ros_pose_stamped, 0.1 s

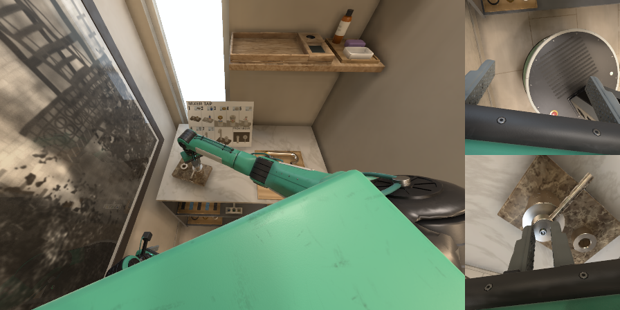R 639 -31 863, 0 -1 -100, -14 99 -1, 19. L 279 200 829, 18 -35 -92, -66 -74 15, 110. Base. Head -23 54. Camera 121 -27 1622, 54 -22 -81, -39 -92 0
right_pose: {position: {x: 0.6393, y: -0.0309, z: 0.8626}, orientation: {x: -0.068, y: 0.998, z: -0.003, w: 0.002}}
right_gripper: {position: 0.0194}
left_pose: {position: {x: 0.2790, y: 0.2004, z: 0.8295}, orientation: {x: 0.919, y: -0.337, z: 0.149, w: 0.136}}
left_gripper: {position: 0.1100}
base: {forward: 0.0000, left: 0.0000, turn_left: 0.000}
head: {pan: -0.396, tilt: 0.950}

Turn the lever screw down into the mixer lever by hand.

right_pose: {position: {x: 0.6400, y: -0.0317, z: 0.8625}, orientation: {x: -0.299, y: 0.954, z: -0.002, w: 0.002}}
left_pose: {position: {x: 0.2789, y: 0.2004, z: 0.8295}, orientation: {x: 0.920, y: -0.338, z: 0.149, w: 0.135}}
base: {forward: 0.0000, left: -0.0001, turn_left: 0.000}
head: {pan: -0.394, tilt: 0.949}
